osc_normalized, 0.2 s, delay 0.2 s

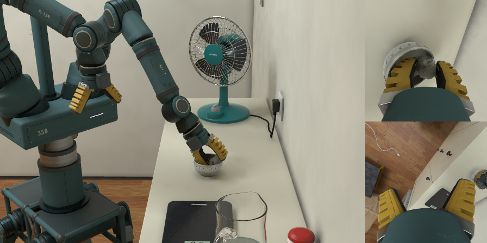R 539 -120 262, 0 0 -100, 0 100 0, 87. L 686 187 48, 52 32 -79, 67 42 61, 38. Camera 1635 -784 727, -69 62 -38, 67 74 -2

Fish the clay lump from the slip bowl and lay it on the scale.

[0.000, 0.001, 0.000, 0.000, 0.000, 0.000, -1.00, -0.007, -0.005, -0.005, -0.030, 0.042, 0.002, 0.35]
